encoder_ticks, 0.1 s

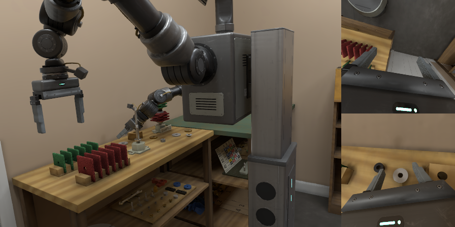R joints 70 26 -92 94 -30 -48 -72, 668 -83 57, 73 25 -64, 33 -95 0, 74. L joints -1 130 -4 130 -58 27 137, 327 488 273, 0 0 -100, 0 100 0, 110. Torso joints 720. Base. Camera -313 910 418, 55 -82 -19, -84 -55 -6
2850,2346,999,3121,1706,1504,1232,74,2033,3532,2000,3526,1390,2350,3603,110,720,0,0,2048

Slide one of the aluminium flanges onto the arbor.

2839,2343,987,3109,1735,1507,1213,74,2032,3532,2001,3526,1390,2350,3603,110,720,0,0,2048
